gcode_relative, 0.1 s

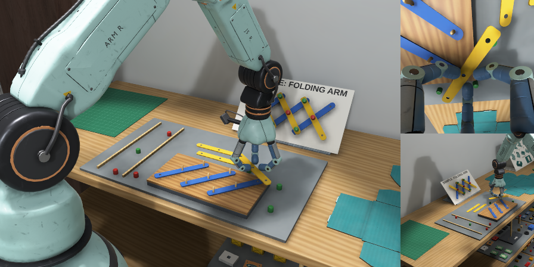R 467 -169 61, 1 0 -100, 81 -59 0, 21, tips 0 -20 133, 15 10 132, -15 10 131. Base. Camera -335 -472 618, 76 44 -47, 49 -87 -1

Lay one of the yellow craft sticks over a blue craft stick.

G91 G1 X-13.8 Y5.6 Z0.2 A-0.1 B0.0 C-3.7 S6.5
